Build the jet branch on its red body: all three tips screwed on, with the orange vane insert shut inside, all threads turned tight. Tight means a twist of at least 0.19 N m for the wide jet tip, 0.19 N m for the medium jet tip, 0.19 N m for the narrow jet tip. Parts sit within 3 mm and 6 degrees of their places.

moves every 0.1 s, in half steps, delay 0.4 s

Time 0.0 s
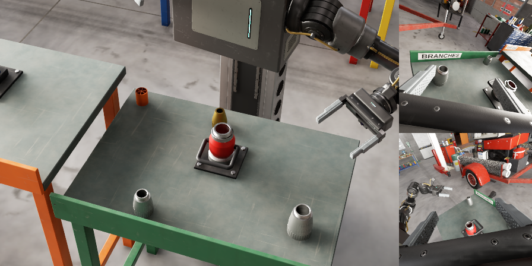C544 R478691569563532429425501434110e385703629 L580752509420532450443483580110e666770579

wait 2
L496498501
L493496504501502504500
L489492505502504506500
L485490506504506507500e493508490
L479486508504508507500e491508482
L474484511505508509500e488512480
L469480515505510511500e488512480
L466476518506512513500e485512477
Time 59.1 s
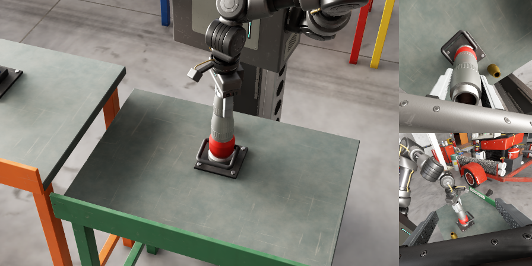C544 R453689579563532429425501434110e376714652 L516758542500600500492500600049e576667539

L498500501500632500500
L498500501501630502500e499490511
L498500501501628502500
L498500501501616502500
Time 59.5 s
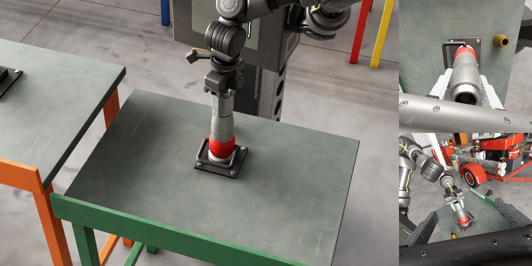C544 R453689579563532429425501434110e376714652 L516758542500600500573499568049e575665541

L498500501501598502500
L498500501501560502500
hold
hold
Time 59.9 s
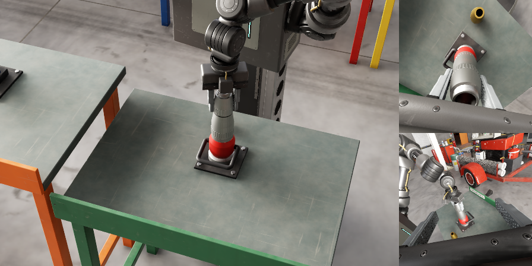C544 R453689579563532429425501434110e376714652 L516758542500600500599500489049e575663543

L499500502501500502500
hold
hold
L498500501501500502510
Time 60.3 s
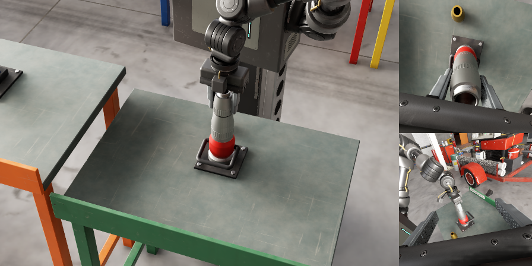C544 R453689579563532429425501434110e376714652 L516758542500600500593500463049e575663543

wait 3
L502500499500472500500
L502500501500426500500e500500500
L501500502500386500500
L500498500500370500500
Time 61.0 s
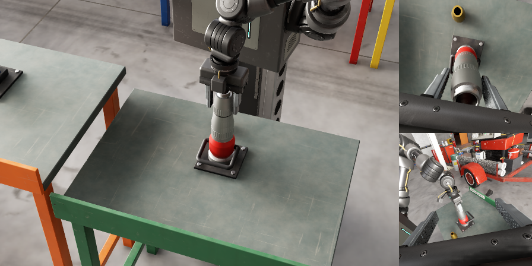C544 R453689579563532429425501434110e376714653 L515758542500600500593500463059e575663543

L500500500500370500500
L500500500500368500500e502508491
L500500500500368500500
L500498500500370500500
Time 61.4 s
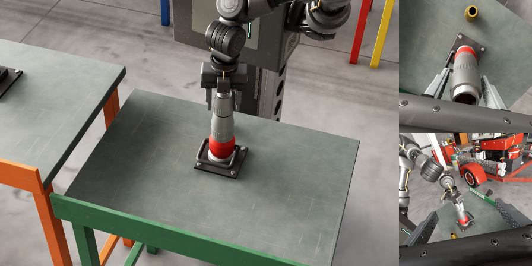C544 R453689579563532429425501434110e376714653 L515758542500600500599500515059e575664542

L500500500500370500500e504508491
L500500500501370502500
L502500499500368500500
L502500499500368500500e502508491
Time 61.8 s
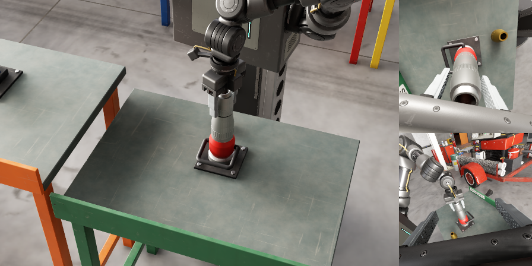C544 R453689579563532429425501434110e376714652 L515758542500600500549500587059e575666540

L500500500500368500500
L500500500500370500500
L501500502500370500500e500508494
L500500500500368500500
